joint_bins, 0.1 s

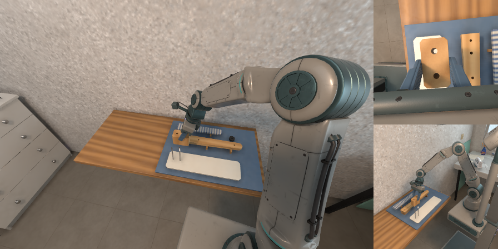R joints -7 26 32 111 9 36 113, 436 334 221, -5 36 -93, 99 11 0, 43. Torso joints 580. Base. Camera 0 174 772, 66 21 -72, 30 -95 0

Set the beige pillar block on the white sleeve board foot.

124 127 128 131 128 125 131 76 128 128 128 128
